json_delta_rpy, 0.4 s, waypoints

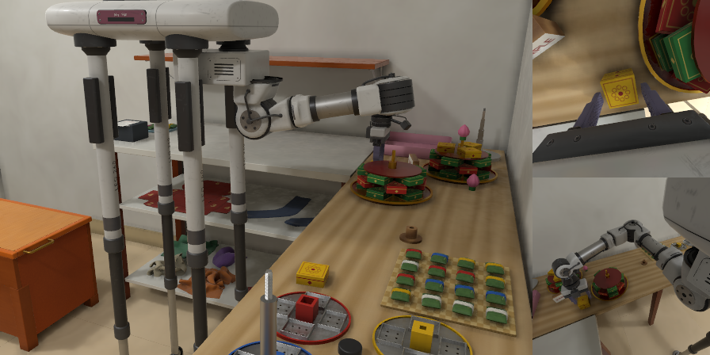R 542 369 52, 0 0 -100, -9 -100 0, 67. Base. Camera 654 -1218 479, -29 91 -30, 95 31 1

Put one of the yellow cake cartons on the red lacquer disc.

{"arm": {"position": {"x": 0.3, "y": 0.8, "z": -11.3}, "rotation": {"roll": 0.1, "pitch": 0.0, "yaw": 0.0}, "grip": 0.55}, "base": {"forward": -0.1, "left": -0.1, "turn_left": 0.0}}
